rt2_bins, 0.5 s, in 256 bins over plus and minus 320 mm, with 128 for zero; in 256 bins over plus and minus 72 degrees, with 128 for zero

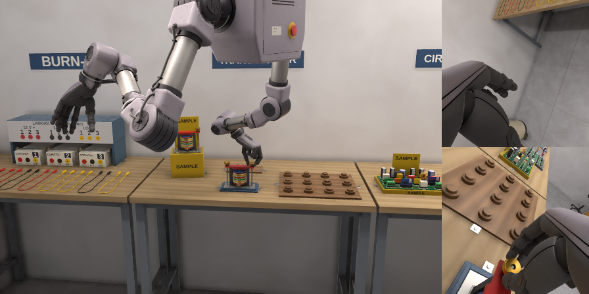R 298 -420 117, -1 0 -100, -90 -43 1, 15, tips 14 31 124, 22 62 125, 5 60 125, -12 43 55, -28 40 51. L 361 395 415, -16 28 -95, -99 -2 16, 96, tips 15 12 123, 26 -105 124, 5 -106 125, -16 -106 122, -40 -102 103. Base. Camera -731 1126 686, 59 -76 -26, -79 -61 -2

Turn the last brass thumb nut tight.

0 128 128 128 128 128 155 205 126 117 132 129 134 130 128 133 130 128 128 128 128 128 128 128 128 128 128 128 128 0 128 128 128 128 128 128 128 128 128 128 128 128 128 128 128 128 128 128
